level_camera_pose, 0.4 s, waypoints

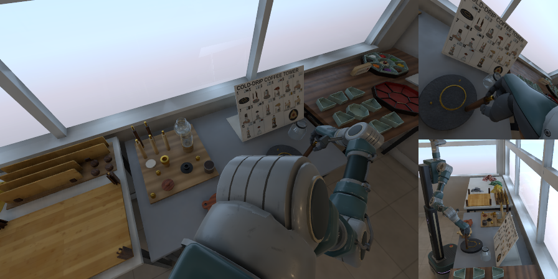R 442 639 451, -1 100 2, -11 -2 99, 9, tips 16 30 124, 15 65 125, 6 45 69, -10 42 62, -21 41 56. Base. Head -61 53. Camera 804, 0 80 60, 100 0 0
R610660363499600502489498599009t500500500i500500500m500500500r500500500l500500500 B500500500 E500500

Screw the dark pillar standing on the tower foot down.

R610660363499600502489498599005t485505500i514497500 E501500
